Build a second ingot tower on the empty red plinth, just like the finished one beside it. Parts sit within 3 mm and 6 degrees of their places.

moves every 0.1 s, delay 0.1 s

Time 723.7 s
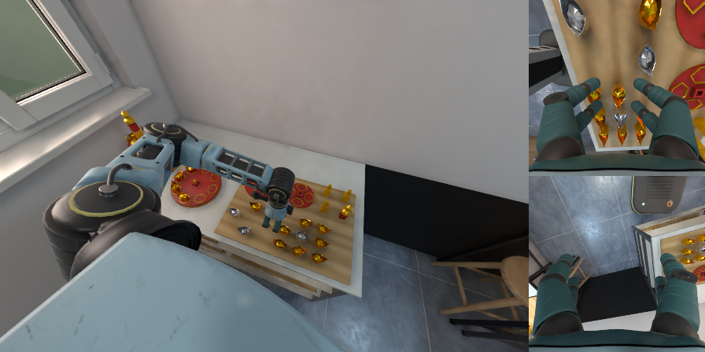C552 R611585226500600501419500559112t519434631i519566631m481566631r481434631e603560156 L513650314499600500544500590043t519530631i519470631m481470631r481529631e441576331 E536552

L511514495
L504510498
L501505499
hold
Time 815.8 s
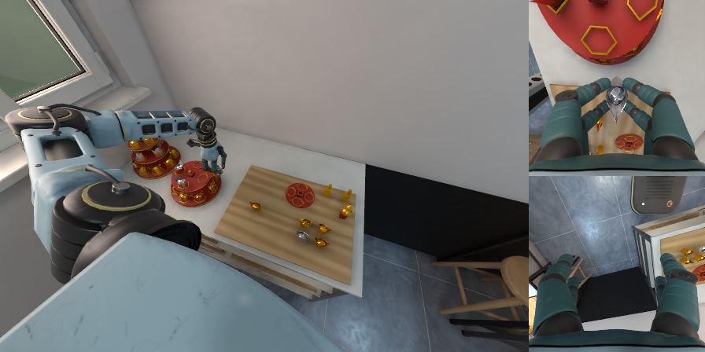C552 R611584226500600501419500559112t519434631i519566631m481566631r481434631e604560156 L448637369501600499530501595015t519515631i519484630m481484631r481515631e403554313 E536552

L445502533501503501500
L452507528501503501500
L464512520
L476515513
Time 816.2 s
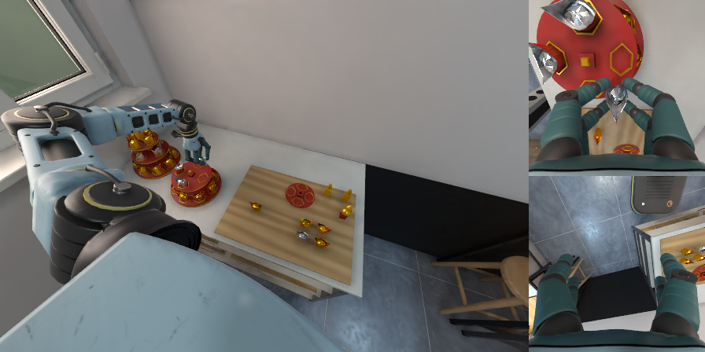C552 R611584226500600501419500559112t519434631i519566631m481566631r481434631e604560156 L432637379501600499533500594015t519515631i519484631m481484631r481515631e404554313 E536552

L488513506
L495510502
hold
hold
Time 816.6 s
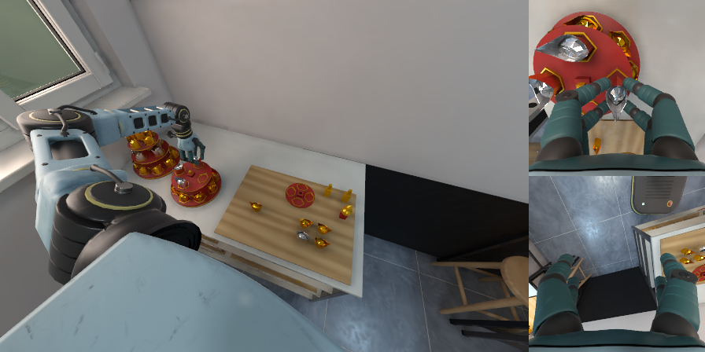C552 R611584226500600501419500559112t519434631i519566631m481566631r481434631e604560156 L426642382500600500534500594015t519515631i519484631m481484631r481515631e405557315 E536552

hold
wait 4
L501499499
hold
hold
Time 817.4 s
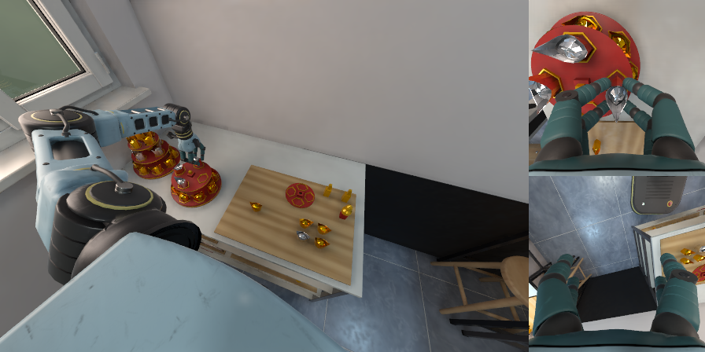C552 R611584226500600501419500559112t519434631i519566631m481566631r481434631e604560156 L426643382500600500534500594015t519515631i519484631m481484631r481515631e405557315 E536552

hold
L500503499500501500500
L499507499
L499509499
L499508499
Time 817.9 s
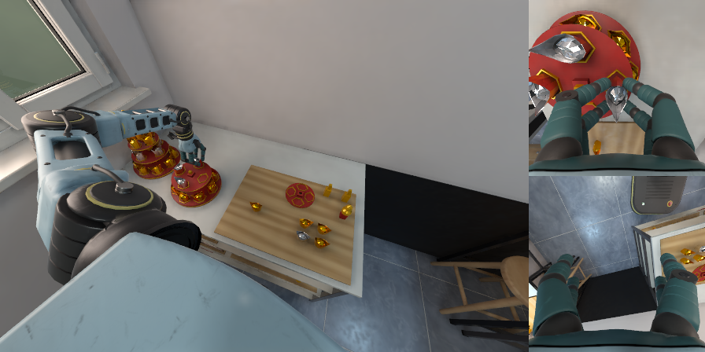C552 R611584226500600501419500559112t519434631i519566631m481566631r481434631e604560156 L426644382500600500535500594015t519515631i519484631m481484631r481515631e405557315 E536552

L500505499
L500503499
hold
hold
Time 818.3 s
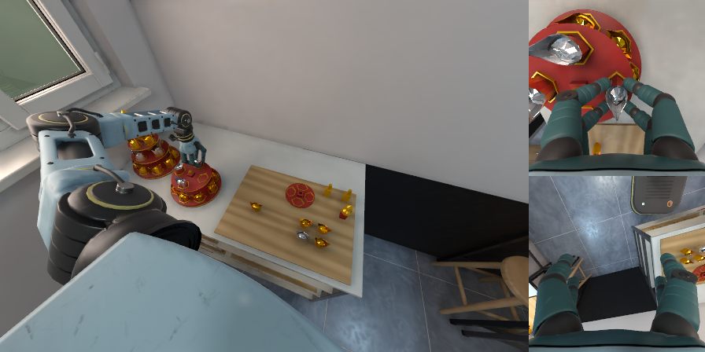C552 R611584226500600501419500559112t519434631i519566631m481566631r481434631e604560156 L426646382500600500535500594015t519515631i519484631m481484631r481515631e406558316 E536552

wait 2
Li500501500m500501500r500499500
Lt500501500i500499500m500499500r500501500
Lt500504500i500497500m500496500r500504500
L500495499t500506500i500494500m500494500r500506500
L500490499t500513500i500487500m500487500r500514500
L501478498
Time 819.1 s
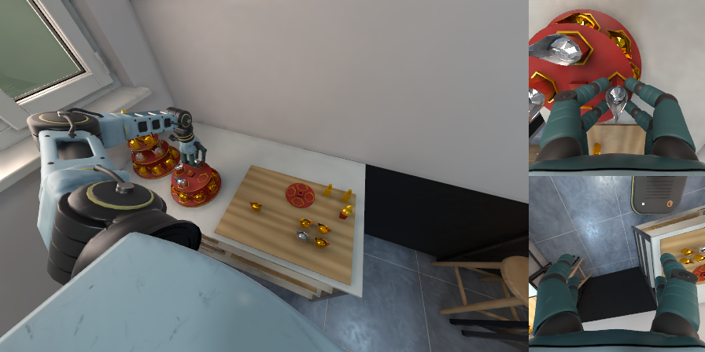C552 R611584226500600501419500559112t519434631i519566631m481566631r481434631e604560156 L426646382500600500535500594021t519519631i519481631m481481631r481518631e406558316 E536552

L503467496
L514461489500501500500
L526462480
L540471471
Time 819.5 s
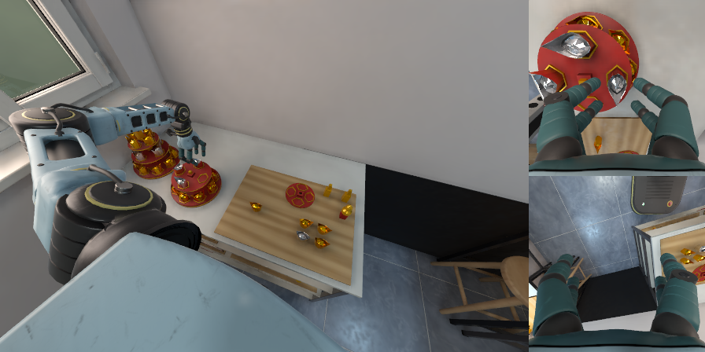C552 R611584226500600500419500559112t519434631i519566631m481566631r481434631e604560156 L427637381500600500535500594042t519529631i519471631m481471631r481529631e404554313 E536552

L549483465499501499500
L555496461499501499500
L558506459499502499500
L559511458
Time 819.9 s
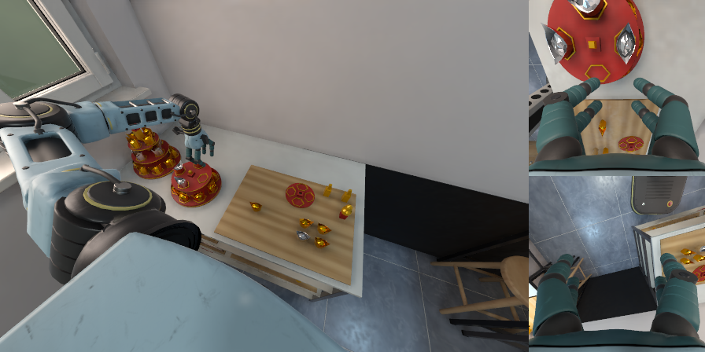C552 R611584226500600500419500559112t519434631i519566631m481566631r481434631e604560156 L441630372500600501536500593043t519530631i519470631m481470631r481530631e401551311 E536552

L559512458
L559512458499501499500
L558511458
L558511458500502499500e519519519
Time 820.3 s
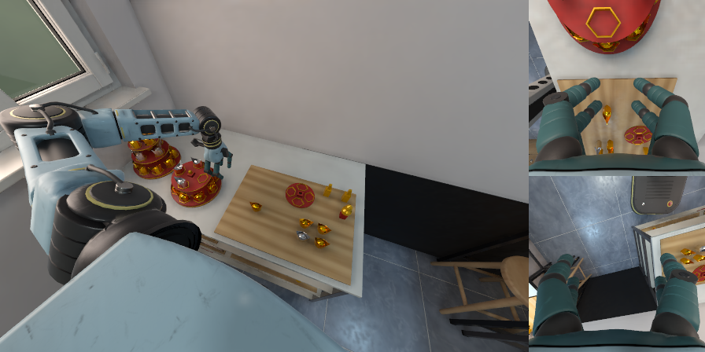C552 R611584226500600500419500559112t519434631i519566631m481566631r481434631e604560156 L460634358500600500538500593043t519530631i519470631m481470631r481530631e404554314 E536552

L558510458
L559510458500502500500
L558510458
L559510458
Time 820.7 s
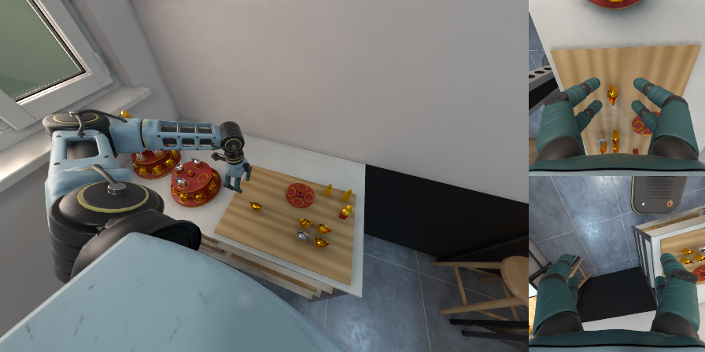C552 R611584226500600501419500559112t519434631i519566631m481566631r481434631e604560156 L479638345500600500539500592043t519530631i519470631m481470631r481530631e411561320 E536552

L558510458500501499500
L558510458500502499500
L558510458
L558509458500502499500
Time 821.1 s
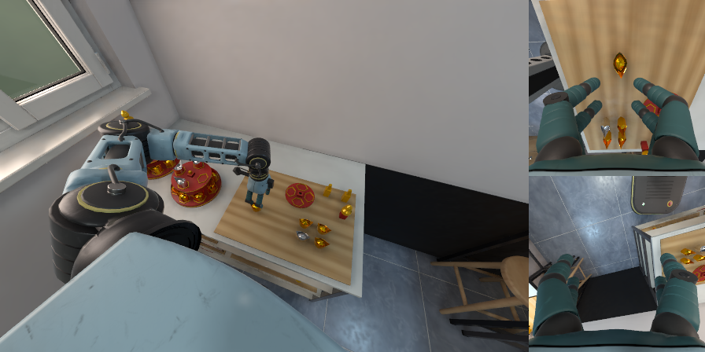C552 R611584226500600501419500559112t519434631i519566631m481566631r481434631e604560156 L498641332499600500540500592043t519530631i519470631m481470631r481530631e424571327 E536552

L558510458
L558511459500501499500e561525504
L557512459500501499500
L552514463500502499500
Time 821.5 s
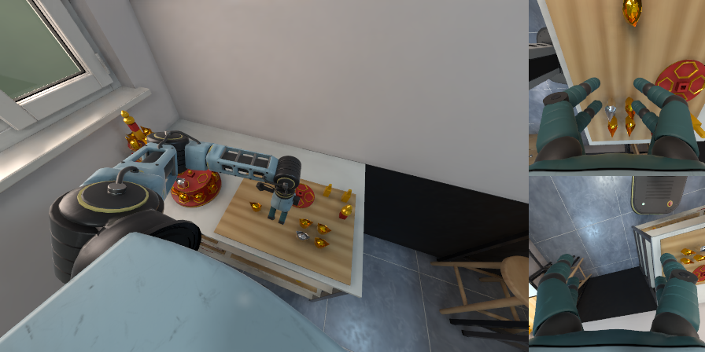C552 R611584226500600501419500559112t519434631i519566631m481566631r481434631e604560156 L517645318499600500542500591043t519530631i519470631m481470631r481530631e442581330 E536552

L544517467
L531519476
L519520485
L509516493
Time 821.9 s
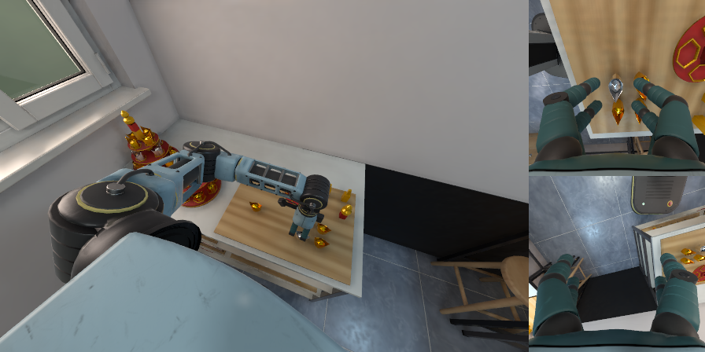C552 R611584226500600501419500559112t519434631i519566631m481566631r481434631e603560156 L533650307499600500543500590043t519530631i519470631m481470631r481530631e459587327 E536552

L503511497
L500506499
hold
hold
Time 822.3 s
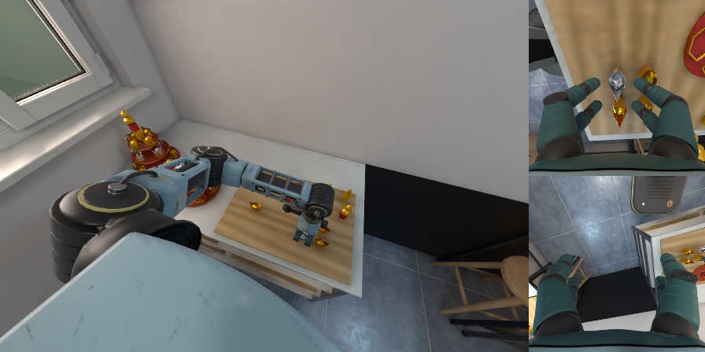C552 R611584226500600501419500559112t519434631i519566631m481566631r481434631e603560156 L536654306500600500543500590043t519530631i519470631m481470631r481530631e462589326 E536552

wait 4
L498500501
hold
hold
L498499500
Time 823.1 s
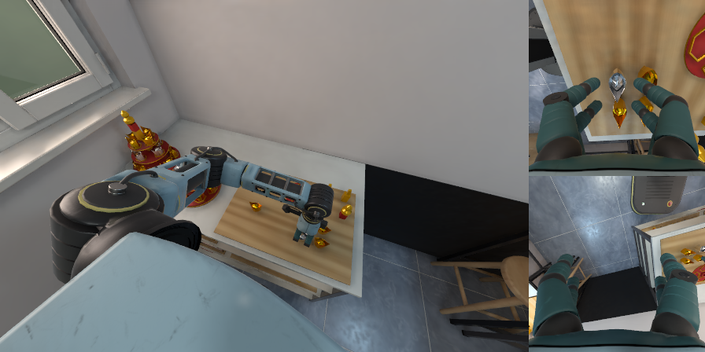C552 R611584226500600501419500559112t519434631i519566631m481566631r481434631e603560156 L535655306500600500543500590043t519530631i519470631m481470631r481530631e462590326 E536552

hold
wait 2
L499511500t500488500i500512500m500512500r500488500
L499521500
L499527500500499500500t500489500i500512500m500512500r500488500
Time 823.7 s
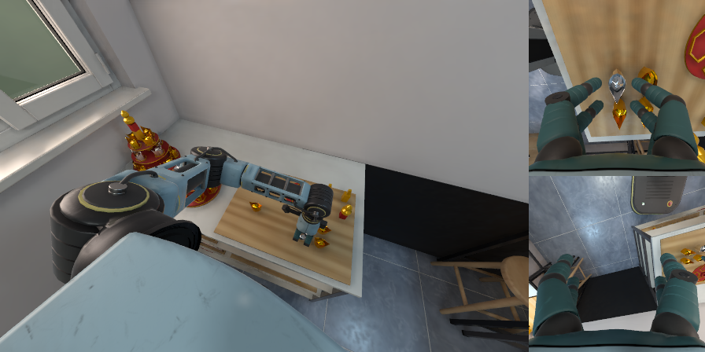C552 R611584226500600501419500559112t519434631i519566631m481566631r481434631e603560156 L535658306500600500543500590027t519521631i519478631m481478631r481522631e462590325 E536552

L499526500t500498499i500503499m500503499r500496499
L499519500t500498499i500503499m500503499r500497499
L498513499t500498500r500498500
Lt500498500i500502500m500502500r500497500
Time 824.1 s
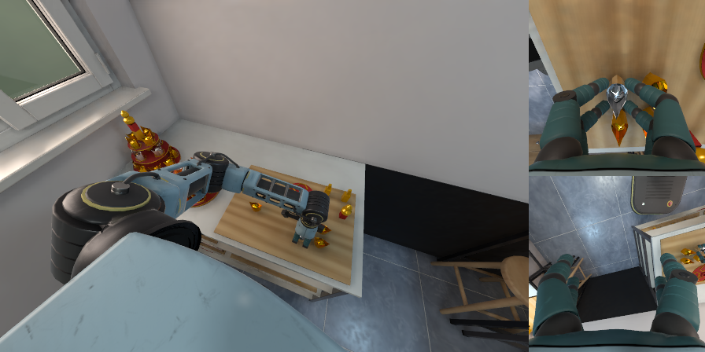C552 R611584226500600501419500559112t519434631i519566631m481566631r481434631e603560156 L535664306500600500543500590018t519517630i519482630m481482630r481517630e463592324 E536552

Lr500498500
Lt500499500
L499500500i500501500m500501500
hold
Lt500499500i500502500m500502500r500498500
hold
L499498500
L499490500
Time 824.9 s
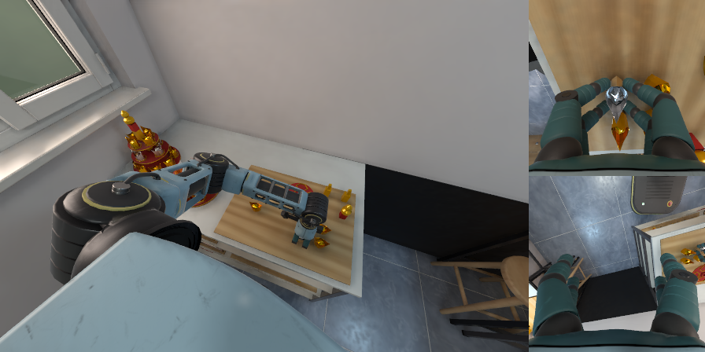C552 R611584226500600501419500559112t519434631i519566631m481566631r481434631e603560156 L535665306500600500543500590015t519515631i519484631m481484631r481515631e463593323 E536552

L498481501
L494472503500503500500r500499499
L488468506500506500500
L473469514500512500500
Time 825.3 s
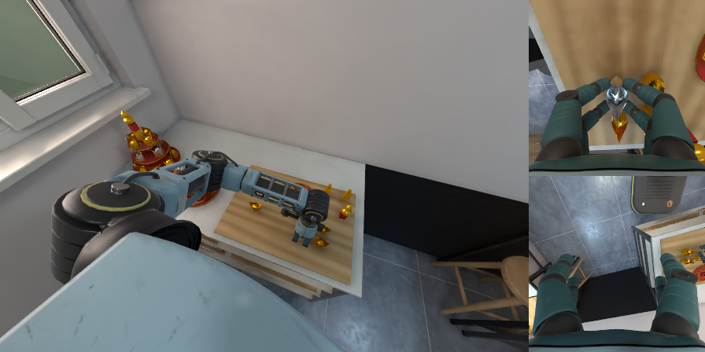C552 R611584226500600501419500559112t519434631i519566631m481566631r481434631e603560156 L535661306500600500543500590015t519515631i519484631m481484631r481515631e462591325 E536552

L459473522500518500500
L447479529500522501500
L441483533500525501500
L438485534500525501500
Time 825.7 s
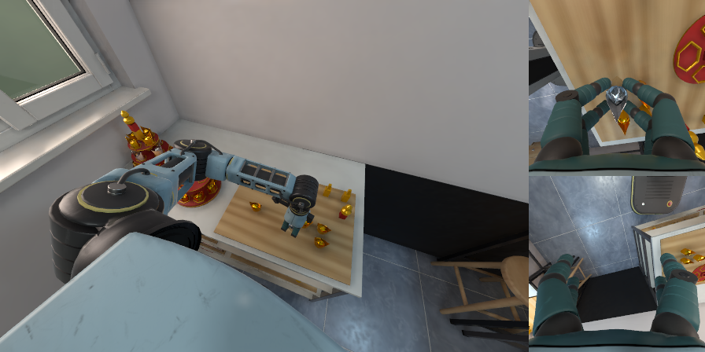C552 R611584226500600501419499559112t519434631i519566631m481566631r481434631e603560156 L524652312501600500558499582015t519515631i519484631m481484631r481515630e450585329 E536552

L437487535500526501500
L437487534500526501500
L437488534500526501500
L438489534500525501500
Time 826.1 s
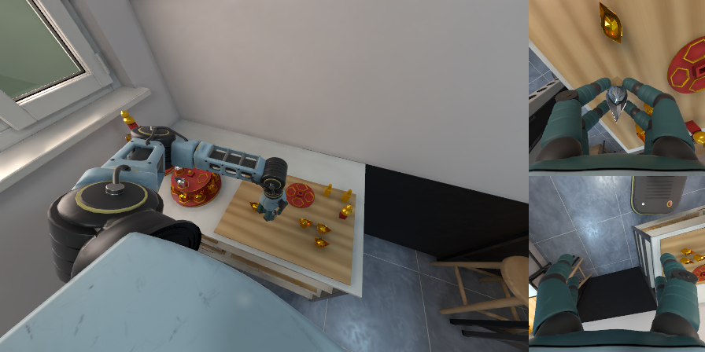C552 R611584226500600501419499559112t519434631i519566631m481566631r481434631e603560156 L505647323500600500578499562015t519515631i519484631m481484631r481515630e430575328 E536552

L438490535500525500500
L438490535500525500500
L437489535500525500500
L437489534500525501500
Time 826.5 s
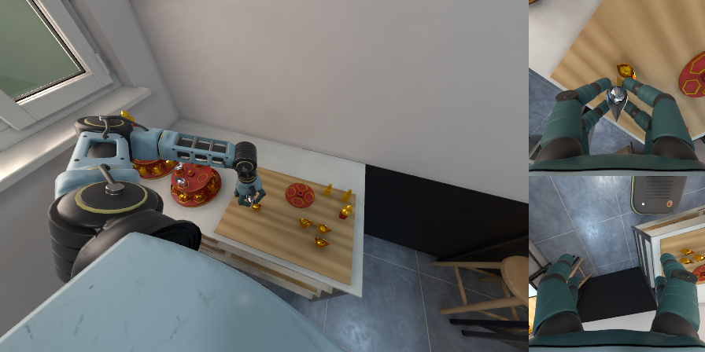C552 R611584226500600501419500559112t519434631i519566631m481566631r481434631e604560156 L485644335501600500593499537015t519515631i519484631m481484631r481515630e413564322 E536552

L437489534500525501500
L438489534500526501500
L438489534500526501500
L438490534501526500500r500499500
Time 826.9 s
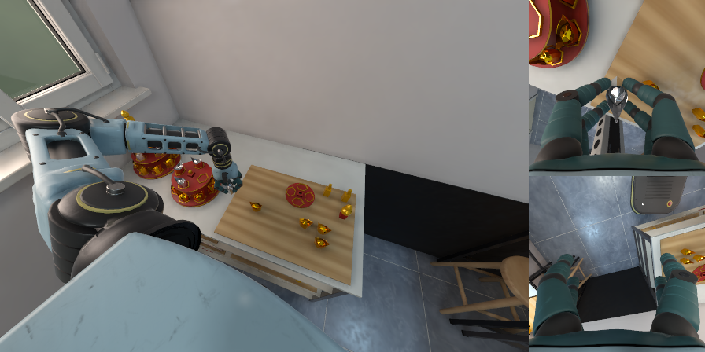C552 R611584226500600501419500559112t519434631i519566631m481566631r481434631e604560156 L463640348500600499600500506015t519515631i519484631m481484631r481515630e402553311 E536552

L438492534501525500500
L442496532501524500500
L448501528500522501500
L461508521500517501500
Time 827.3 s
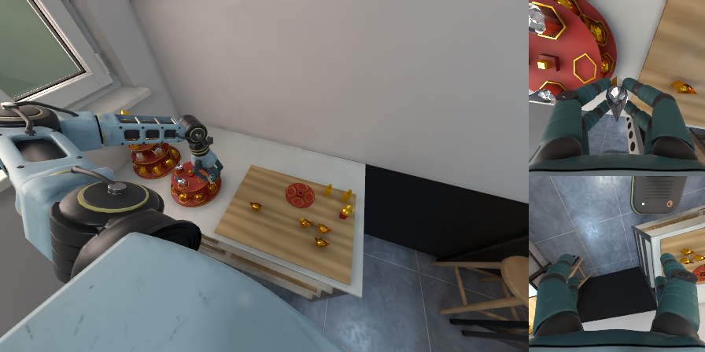C552 R611584226500600501419500559112t519434631i519566631m481566631r481434631e604560156 L443638359501600500598499479015t519515631i519484631m481484631r481516631e398549307 E536552

L473513514501512501500
L485513507501507501500
L493510503
hold
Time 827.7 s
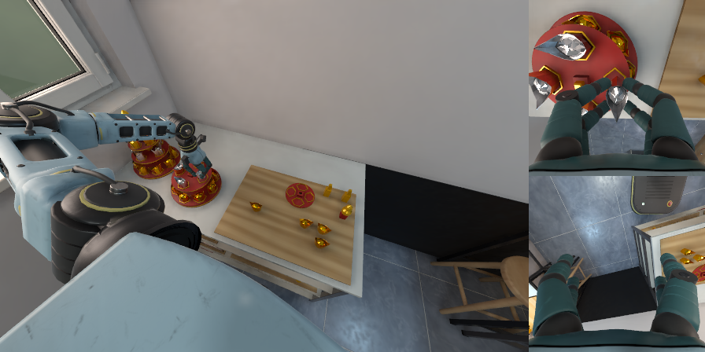C552 R611584226500600501419500559112t519434631i519566631m481566631r481434631e604560156 L435641363500600500594500466015t519515631i519484631m481484631r481516631e399549307 E536552

hold
hold
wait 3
L501499498
hold
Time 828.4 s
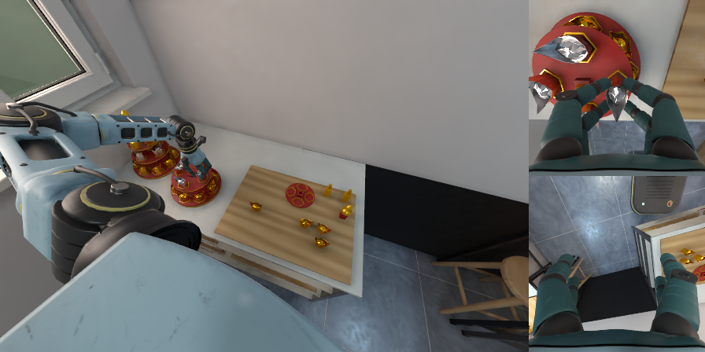C552 R611584226500600501419500559112t519434631i519566631m481566631r481434631e604560156 L434643364500600500594500465015t519515631i519484631m481484631r481516631e399550308 E536552

hold
hold
hold
L499503499
L499507499
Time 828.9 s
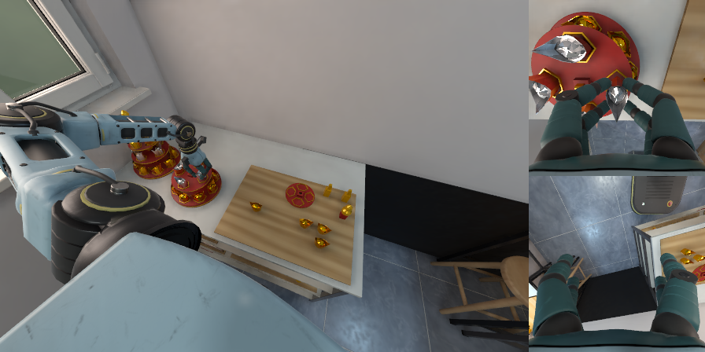C552 R611584226500600501419500559112t519434631i519566631m481566631r481434631e604560156 L435643364500600500594500465015t519515631i519484631m481484631r481516631e399550308 E536552

L499509499
L499508499
L500506499
hold
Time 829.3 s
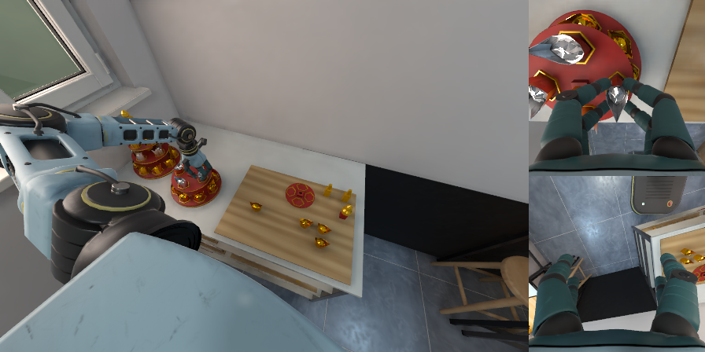C552 R611584226500600501419500559112t519434631i519566631m481566631r481434631e604560156 L434645364500600500594500465015t519515631i519484631m481484631r481516631e399550308 E536552

L500501499
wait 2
Li500501500m500501500r500499500
Li500499500m500499500r500499500
Lt500502500i500498500m500498500r500502500
L500499499500499499500t500505500i500495500m500495500r500505500
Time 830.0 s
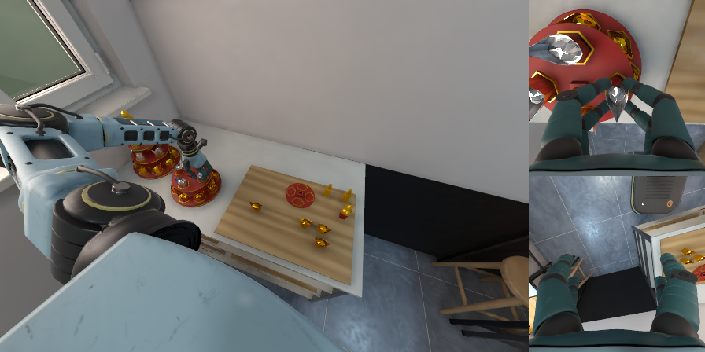C552 R611584226500600501419500559112t519434631i519566631m481566631r481434631e604560156 L434646364500600500594500465015t519515631i519484631m481484631r481516631e400551309 E536552

L500496499t500509500i500492500m500492500r500509500
L500491499
L500479499e494496492
L501468499t500502500e493493489
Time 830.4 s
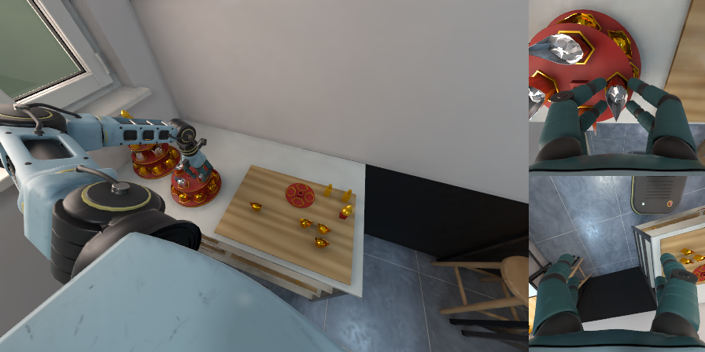C552 R611584226500600501419500559112t519434631i519566631m481566631r481434631e604560156 L434645364500600500594500466029t519523631i519477631m481477631r481523631e399550308 E536552

L507463499500497500500i500499500m500499500e494495491
L517465500500493500500
L533473503500488500500
L549481506499483500500
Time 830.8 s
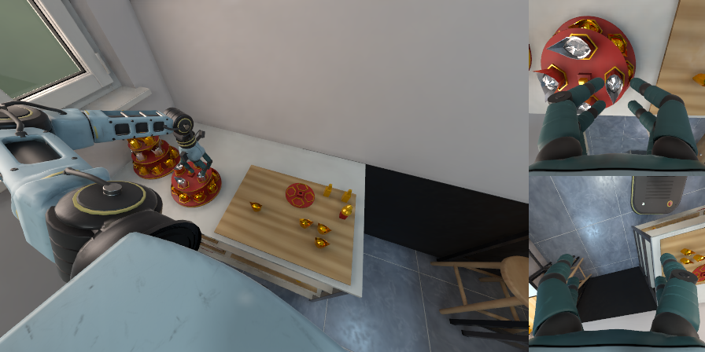C552 R611584226500600501419500559112t519434631i519566631m481566631r481434631e604560156 L438634364500600500595500470033t519525631i519476631m481476631r481525631e398549306 E536552

L561489508499480500500
L567494508500479500500
L569497508500479500500
L569498508500479500500
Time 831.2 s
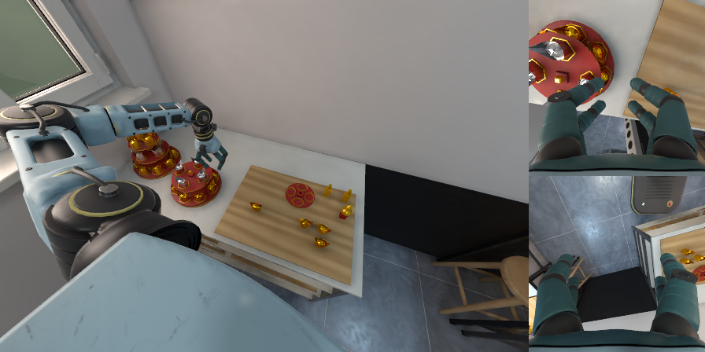C552 R611584226500600500419500559112t519434631i519566631m481566631r481434631e604560156 L454630366500600500599500489033t519525631i519475631m481476631r481525631e403553313 E536552

L569498508500479500500
L569499507501479500500
L570498507501478499500
L569498507501478499500
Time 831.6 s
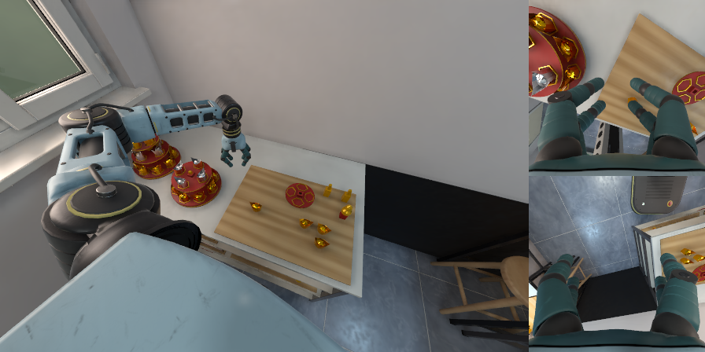C552 R611584226500600501419500559112t519434631i519566631m481566631r481434631e604560156 L479630369500600499599501515033t519525631i519475631m481476631r481525631e420563326 E536552

L569498507501478499500e557513524
L569498508501479500500e560510520
L566498507501480500500
L561498507501482500500
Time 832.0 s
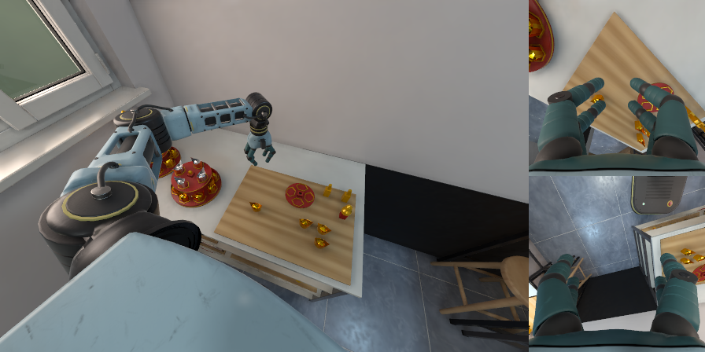C552 R611584226500600501419500559112t519434631i519566631m481566631r481434631e604560156 L499629372500600499593500536033t519525631i519475631m481476631r481525631e434566332 E536552

L550499505501485499500
L539499504501488499500
L523499502501492499500
L511499501
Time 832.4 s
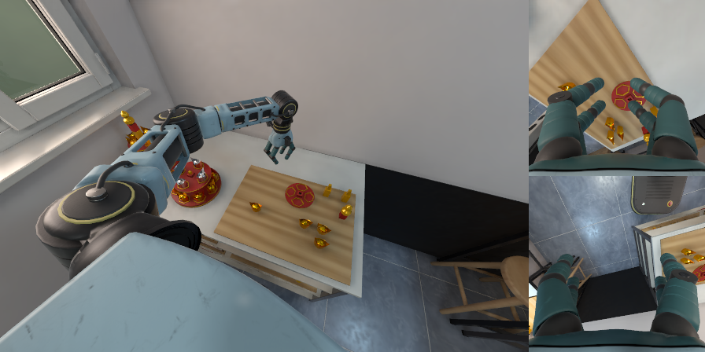C552 R611585226500600501419500559112t519434631i519566631m481566631r481434631e603560156 L517629374500600499585501553033t519525631i519475631m481476631r481525631e450568335 E536552

hold
hold
hold
hold
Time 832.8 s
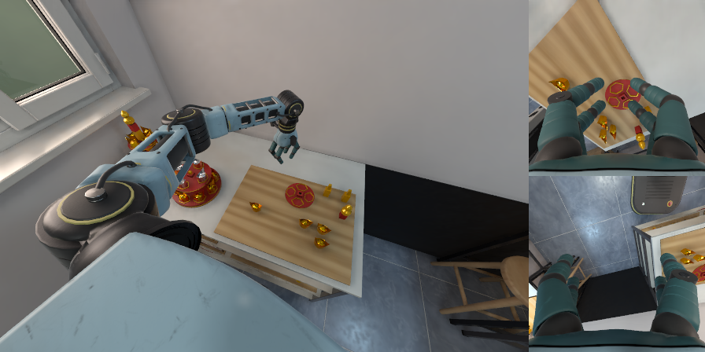C552 R611585226500600501419500559112t519434631i519566631m481566631r481434631e603560156 L520629374500600500583500556033t519525631i519475631m481476631r481525631e454568335 E536552

hold
hold
L498500500
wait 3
R499500499
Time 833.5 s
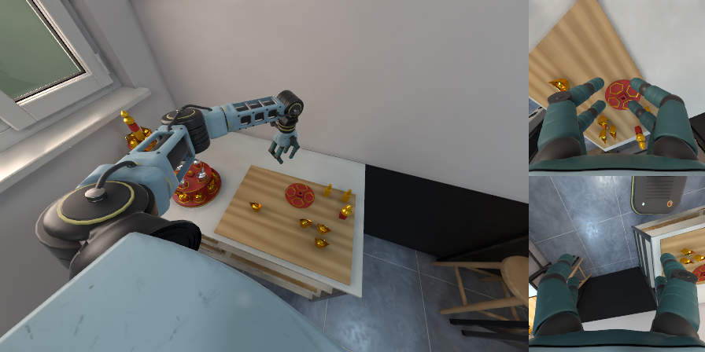C552 R611585226500600501419500559112t519434631i519566631m481566631r481434631e603560156 L520629374500600500583500556033t519525631i519475631m481476631r481525631e454568335 E536552

R499504499e501505501 L499505499e502504500
R499513499e501512501 L499513499e502512500
R499522500e500520500 L499523499e502520500
R499528500e499523499 L499528500e502525500
R499528500e500525499 L499527500e502526500
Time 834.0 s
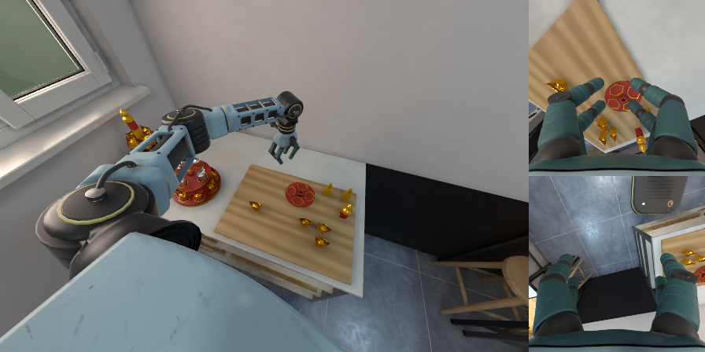C552 R611585226500600501419500559112t519434631i519566631m481566631r481434631e603561156 L520630374500600500583500556033t519525631i519475631m481476631r481525631e454569335 E536552

R499527499e500525500 L499527500e502527500
R499523499e501525501 L499523499e501526500
R499515499e502520502 L499516499e501521501
hold
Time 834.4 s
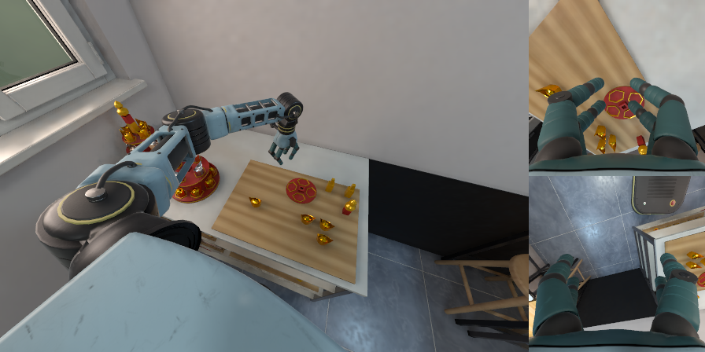C552 R611586226500600501419500559112t519434631i519566631m481566631r481434631e603561155 L520631374500600500583500556033t519525631i519475631m481476631r481525631e454569335 E536552

hold
hold
hold
B500498498
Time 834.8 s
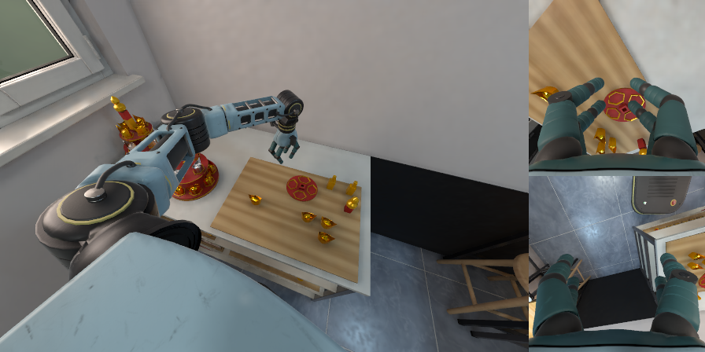C552 R611584226500600501419500559112t519434631i519566631m481566631r481434631e603560156 L520629374500600500583500556033t519525631i519475631m481476631r481525631e454568335 E536552

B503489490
B506475477
B508461464
B509453457
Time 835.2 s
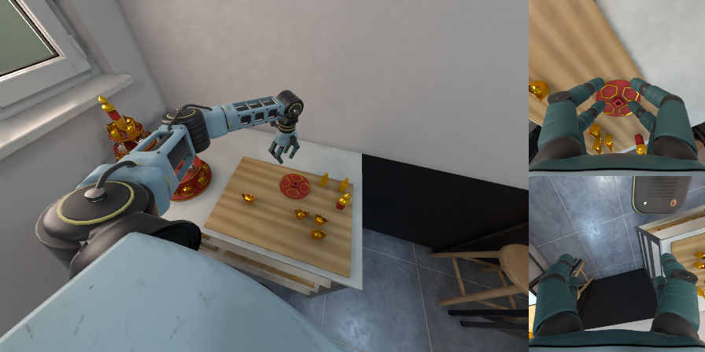C553 R612584225501600500419500559112t519434631i519566631m481566631r481434631e606560154 L521630374501600500583499556033t519525631i519475631m481475631r481525631e456568334 E536552

B510452456
R498500498 B509460463
B506473475
B502489489
